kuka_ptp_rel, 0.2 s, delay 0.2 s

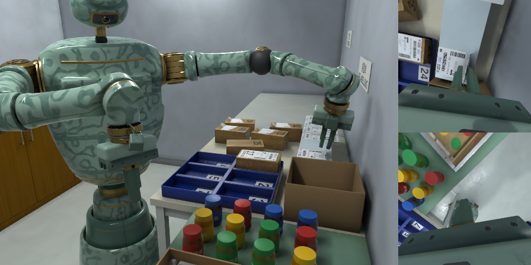R joints 92 13 -79 78 115 -116 -93, 558 -32 161, 9 2 -100, 25 -97 0, 0. L joints 112 64 -119 56 135 -111 159, 466 601 140, -23 7 -97, 72 68 -12, 11. Torso joints 290. Base. Camera 1140 -141 475, -87 39 -30, 42 91 -2

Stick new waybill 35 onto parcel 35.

L: PTP_REL {A1 -0.08, A2 -0.09, A3 0.01, A4 -0.17, A5 0.02, A6 0.05, A7 -0.10}
